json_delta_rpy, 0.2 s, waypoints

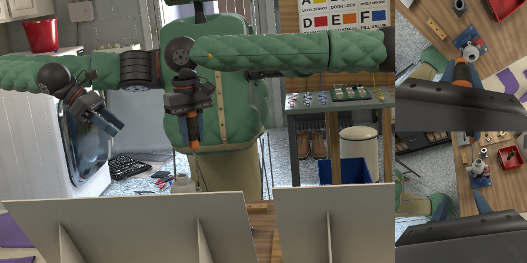R 553 -190 243, 0 71 -71, 100 0 0, 55. L 624 26 220, 0 0 -100, 56 -83 0, 29. Camera 1869 259 584, -95 -17 -27, -14 98 -12

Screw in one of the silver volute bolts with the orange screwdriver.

{"right": {"position": {"x": 0.3, "y": -0.3, "z": -0.1}}, "left": {"position": {"x": 0.8, "y": -0.1, "z": 0.7}, "rotation": {"roll": 0.1, "pitch": 0.0, "yaw": 28.5}, "grip": 0.00}}
